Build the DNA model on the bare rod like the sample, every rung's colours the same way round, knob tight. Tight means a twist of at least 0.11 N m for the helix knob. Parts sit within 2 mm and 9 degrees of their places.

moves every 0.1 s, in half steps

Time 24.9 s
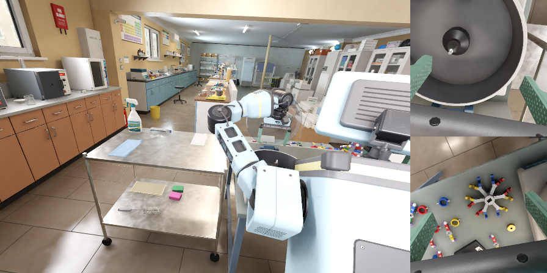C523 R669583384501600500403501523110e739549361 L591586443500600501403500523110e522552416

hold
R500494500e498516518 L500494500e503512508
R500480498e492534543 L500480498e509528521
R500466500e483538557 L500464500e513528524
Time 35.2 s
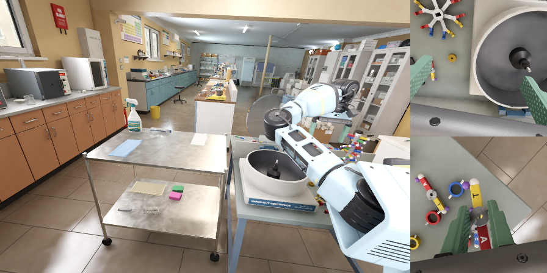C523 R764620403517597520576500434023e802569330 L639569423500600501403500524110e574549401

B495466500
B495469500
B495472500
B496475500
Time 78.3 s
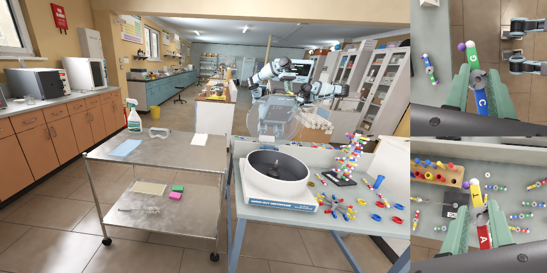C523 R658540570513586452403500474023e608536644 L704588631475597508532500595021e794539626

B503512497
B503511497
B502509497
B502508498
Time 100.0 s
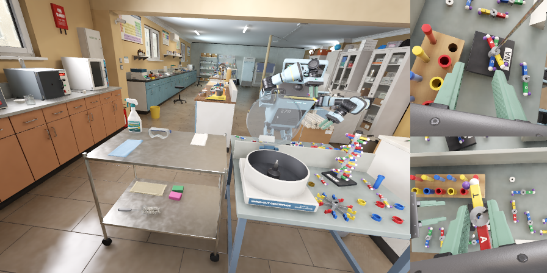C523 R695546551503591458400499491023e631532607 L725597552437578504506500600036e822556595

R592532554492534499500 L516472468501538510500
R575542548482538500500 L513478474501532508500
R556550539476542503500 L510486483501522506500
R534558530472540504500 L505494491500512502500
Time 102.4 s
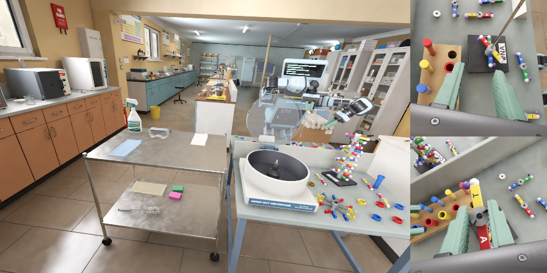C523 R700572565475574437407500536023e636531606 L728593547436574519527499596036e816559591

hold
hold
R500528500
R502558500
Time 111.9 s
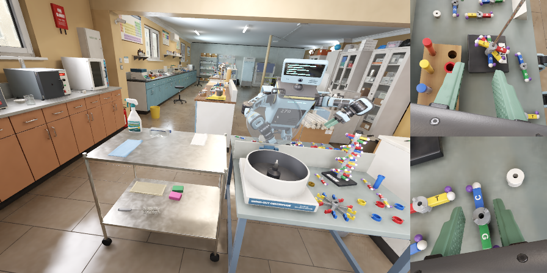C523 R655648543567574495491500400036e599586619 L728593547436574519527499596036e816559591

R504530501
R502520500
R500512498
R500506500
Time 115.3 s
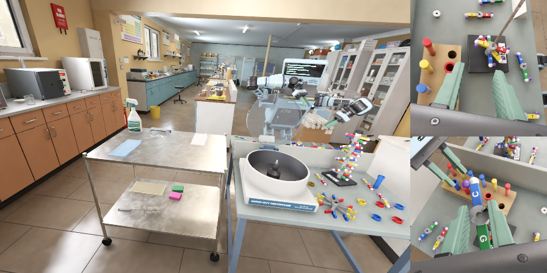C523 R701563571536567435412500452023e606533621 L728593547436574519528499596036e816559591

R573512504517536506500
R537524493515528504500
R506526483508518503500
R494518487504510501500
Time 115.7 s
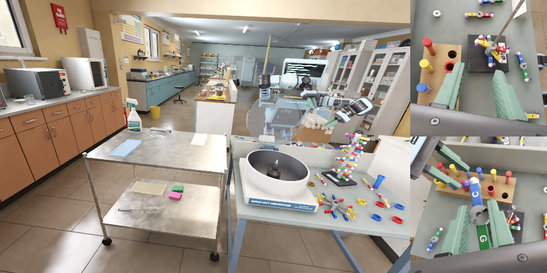C523 R711567570519574435404500471023e623528612 L728593547436574519527499596036e816559591

hold
hold
hold
R485500494
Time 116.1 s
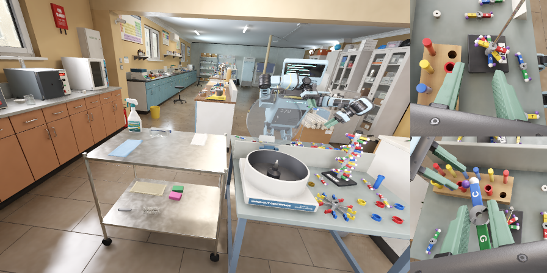C523 R711568569518574435404500473023e623529612 L728593547436574519527499596036e816559591

R470500486
R461504483
R463506483498502498500
R472510486
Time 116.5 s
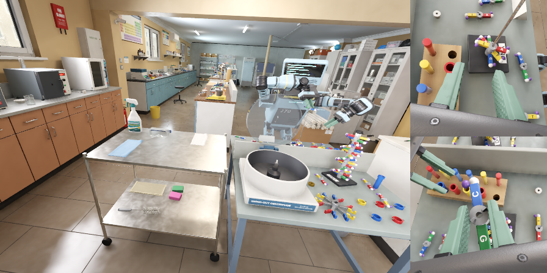C523 R704568566518574435404500473023e617531614 L728593547436574519527499596036e816559591

R481512491
R490512497
R496510499
R500510500
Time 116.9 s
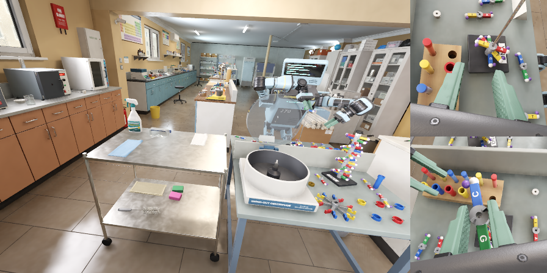C523 R701571565518573435404500474023e615534614 L728593547436574519527499596036e816559591

R502512500
R500514500
R500514500
hold
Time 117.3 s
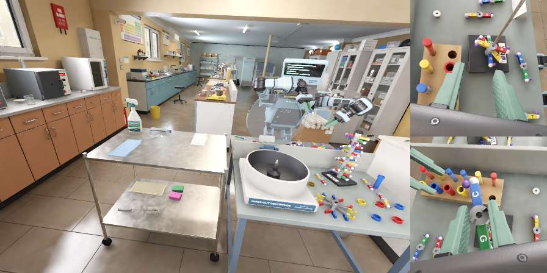C523 R701573565518573435403500474023e614535613 L728593547436574519527499596036e816559591

hold
hold
R500528500e500506498
R500558500
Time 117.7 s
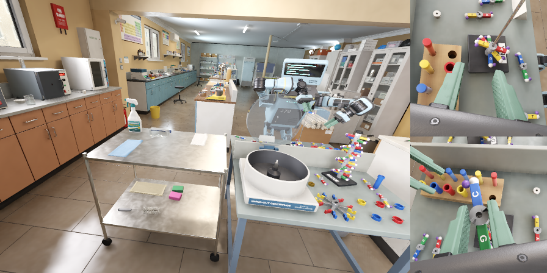C523 R701576565518574435403500474023e614535613 L728593547436574519527499596036e816559591

R500588498
R500602498
R500612498e503554477
R500612498e507554479
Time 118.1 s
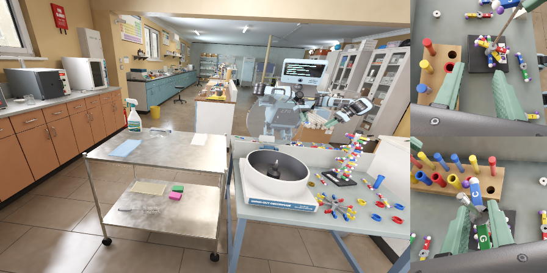C523 R701594565518574435404501474023e615546609 L728593547436574519527499596036e816559591

R500610498e509562479
R499612496500500502500e507568479
R499608496
R498604498e512564486
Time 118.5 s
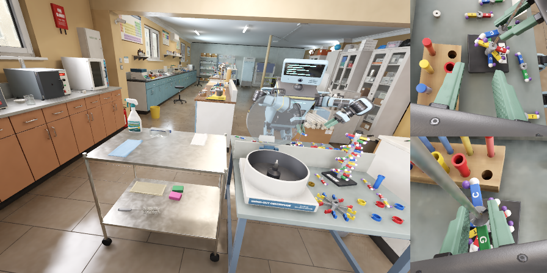C523 R701620565518574435404500473023e616560605 L728593547436575519527499596036e816559591

R498578498
R500556500
R500536498
R500524498
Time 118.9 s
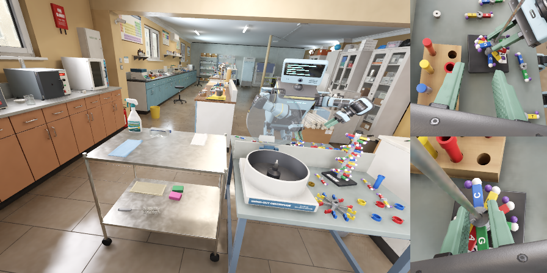C523 R701633565518574435404500473023e618568603 L728593547436574519527499596036e816559591

R498512500
hold
hold
R500508500502496502500
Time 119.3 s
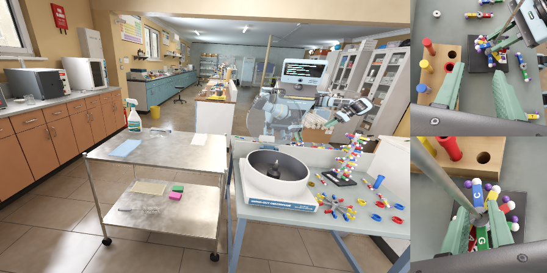C523 R701634565518573434404500473023e617569603 L728593547436574519527499596036e816559591

R500508500500492500500
R500508500500490500500
R500508500502492502500
hold
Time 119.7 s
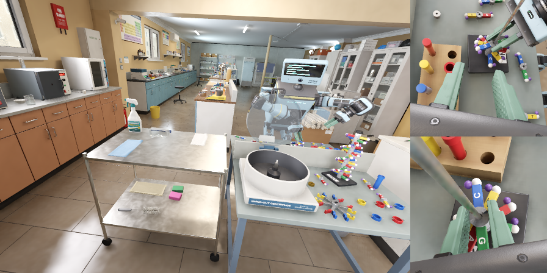C523 R702634565522573435405500467023e616569604 L728593547436574519527499596036e816559591

hold
R500500500500500500500
hold
hold
hold
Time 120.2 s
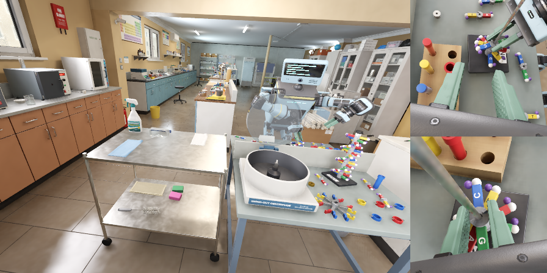C523 R702634565522573435406500467023e616569604 L728593547436574519527499596036e816559591

R500500498500500500513
hold
hold
hold
R500498502
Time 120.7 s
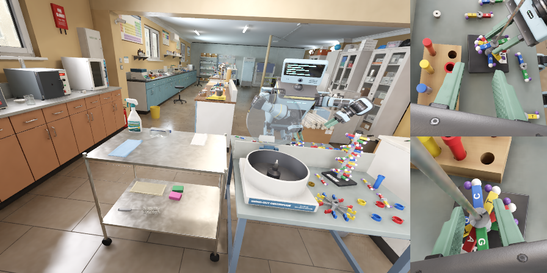C523 R702634565522573435406500467036e616569604 L728593547436574519527499596036e816559591

R496484515502500500500
R490464528
R482454533502494500500
R476456530502490502500e465458525
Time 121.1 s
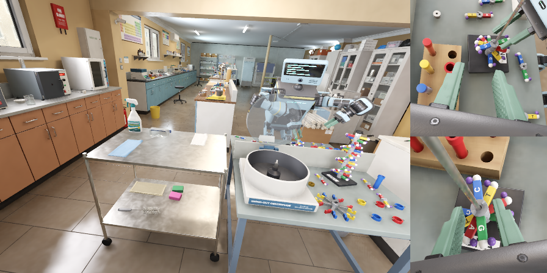C523 R699628569523574436406500466036e612565607 L728593547436574519527499596036e816559591

R461460521505478503500
R446464517506464503500
R437468515508460503500
R439472514508460503500e432462580
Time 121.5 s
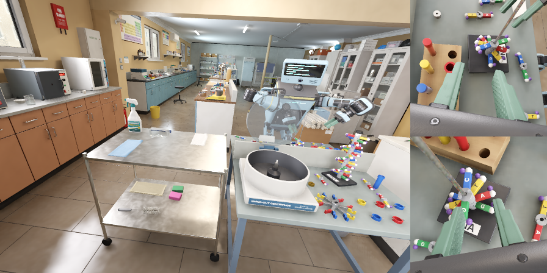C523 R689620573534577446416500446036e597557619 L728593547436574519527499596036e817559591

R445476510506462503500e449464571
R450480507505466505500e462470560
R452484506505470505500
R454482504505472505500
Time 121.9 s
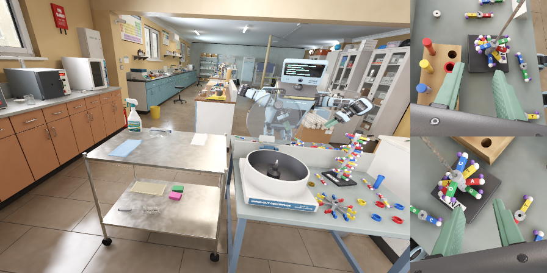C523 R679616575543580458430500429036e587551633 L728593547436574519527499596036e816559591

R452484504507472507500
R450488505507470507500
R442490504505466507500
R436494503503464506500e482514531
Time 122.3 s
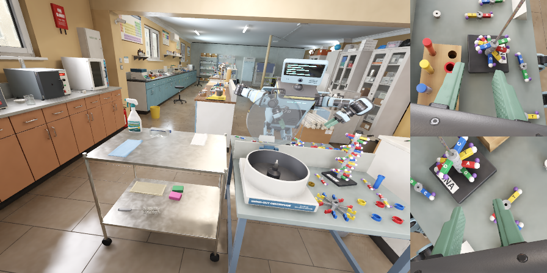C523 R666613576547584473449501414036e582552641 L728593547436574519527499596036e816559591

R430502501501462504500
R425512500500462502500
R419524497500462498500
R417532495497464494500
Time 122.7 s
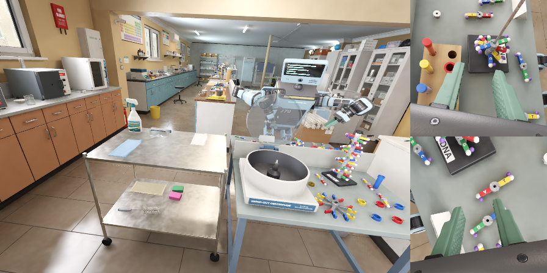C523 R650615575552584487474501403036e579558647 L728593547436574519527499596036e816559591

R417542495497464490500
R417548497496464488500
R419552497498464486500e502522488
R421558497498466486500
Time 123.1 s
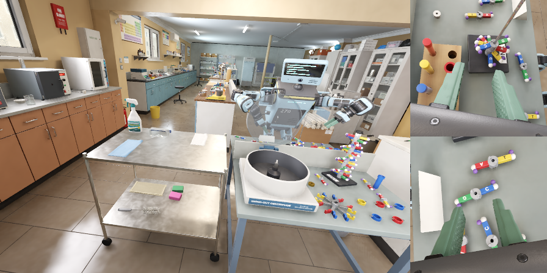C523 R634623575560580499497501400036e578564647 L728593547436574519527499596036e816559591

R437556496498472488500
R451552499501480490500
R473532498499488494500
hold
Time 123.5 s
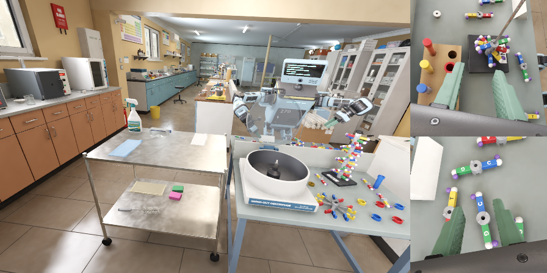C523 R621635574567574511516501401036e580570642 L728593547436574519527499596036e816559591

hold
R505522503500500502500
R505544507
R507554507
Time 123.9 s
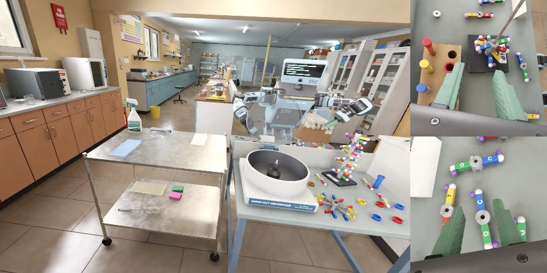C523 R622639575566574512517501401036e580571641 L728593547436574519527499596036e816559591

R507552505
R506546503
R504538501
R502530500500500502500
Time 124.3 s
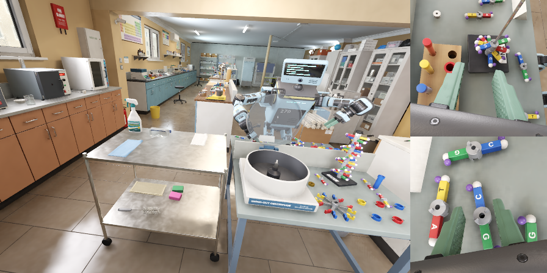C523 R623649576566574512517501401036e581575639 L728593547436574519527499596036e816559591

R502522500e505502491
R502512500
R502504500
R500504500
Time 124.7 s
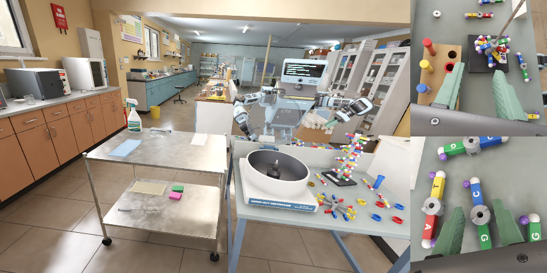C523 R624652576566575512517501401036e582576638 L728593547436574519527499596036e816559591

R500502500
hold
hold
R500500500500500500464
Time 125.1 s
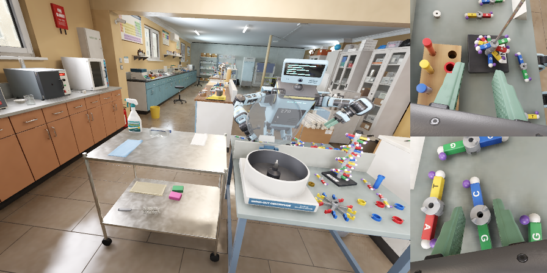C523 R624653576566575512517501401036e582576638 L728593547436574519527499596036e816559591

hold
hold
hold
R498484500
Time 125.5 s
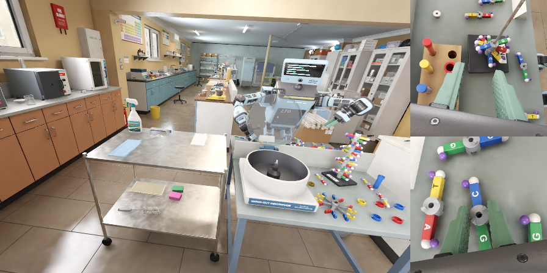C523 R624653576566575512517501401023e582576638 L728593547436574519527499596036e816559591

R494458501
R498440502500502500500
R507436507500506500500
R522428513500516502500
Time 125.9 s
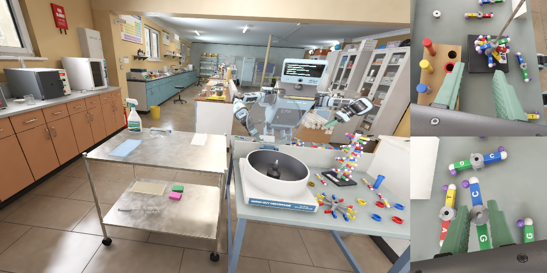C523 R624642576566575510515501401023e580572642 L728593547436574519527499596036e816559591

R537414521501526506500e474462564
R548404528501532506500e475464570
R555404531501536506500
R559410532501538506500
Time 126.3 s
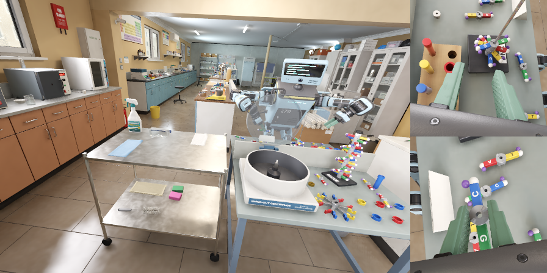C523 R634620582561579493488500401023e575565657 L728593547436574519528499596036e816559591

R561416530503536504500
R562422528503536504500
R566428525502534502500
R569434521502532502500
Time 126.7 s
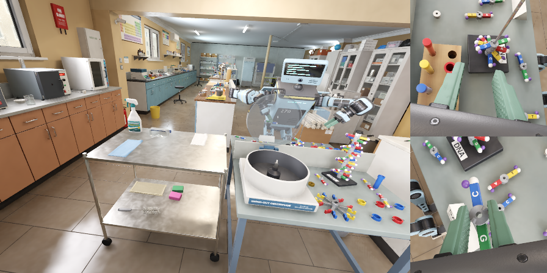C523 R648604588555580478463500407023e573563664 L728593547436574519527499596036e816559591

R577434516502532500500
R588436508502528500500
R597436499500524498500
R603436488499520496500e533448417
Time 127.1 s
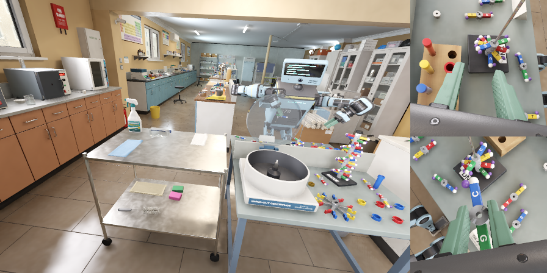C523 R667589589550580467446499416023e576555655 L728593547436574519527499596036e816559591

R606436480499516494500
R605440474497512494500
R607440469495510495500e566450408
R602444466495506493500e570458418
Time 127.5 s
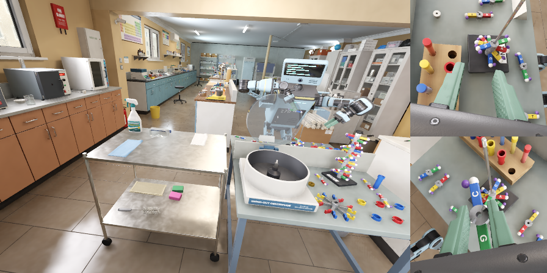C523 R690577583550578461439500421023e589542635 L728593547436574519527499596036e816559591

R596450463497504492500
R581456461495504495500
R562472463495502497500
R539484473
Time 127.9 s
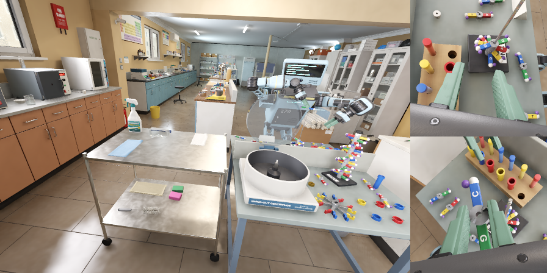C523 R706569576552575458437500422023e603535622 L728593547436574519527499596036e816559591

R516494488500500498500
hold
R498500500
hold
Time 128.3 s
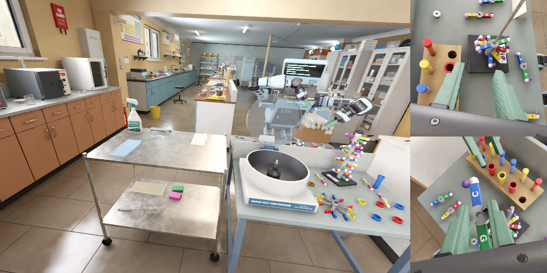C523 R707568575552575458437500422023e605535621 L728593547436574519527499596036e816559591

R495500493
R487500480
R480502468
R477504465
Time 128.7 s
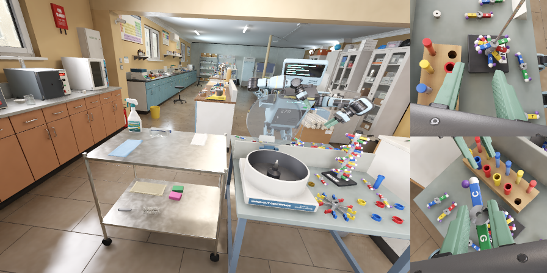C523 R705569570552575458438500422023e604537621 L728593547436574519527499596036e816559591

R480506468e492510501
R485508478498500500500e494504503
R492508487
R497508494
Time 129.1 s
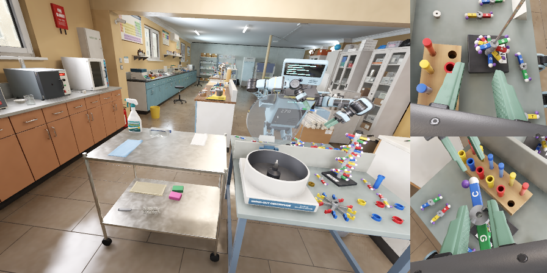C523 R702570566552574458438500422023e603538621 L728593547436574519527499596036e816559591

R500510498
R500512500
R500514500
R500514500
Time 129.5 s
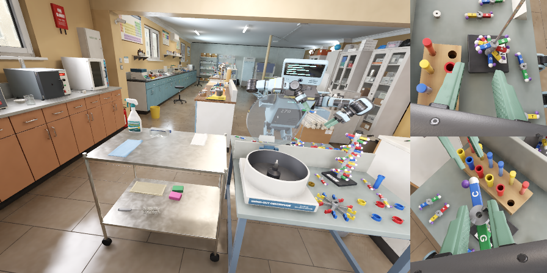C523 R702573566552574458438500422023e603539620 L728593547436574519527499596036e816559591

R500512500
hold
hold
hold
